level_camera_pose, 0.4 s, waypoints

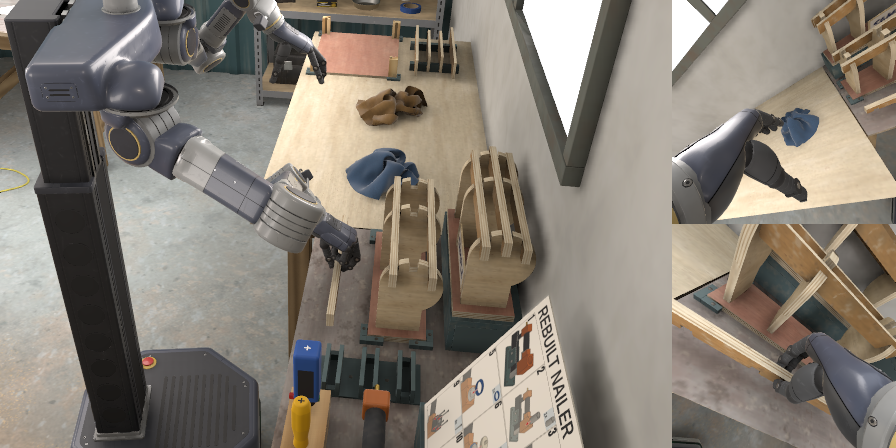R 38 981 1217, 0 100 0, 99 0 -10, 10, tips 15 34 124, 24 58 126, 6 59 125, -10 40 59, -21 40 54. L -71 712 1595, 0 100 0, -100 0 -10, 96, tips 15 12 123, 21 -106 124, 4 -106 125, -13 -107 122, -28 -104 102. Base. Camera 1816, 2 58 81, 100 -3 0
R509745554500600500599500490010t500500500i500500500m500500500r500500500l500500500 L482678649500600500400500490096t500500500i500500500m500500500r500500500l500500500 B500500500

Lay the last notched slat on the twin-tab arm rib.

R509742554500600500599500490000t502516495i498491497m499493497r500501498l500501498
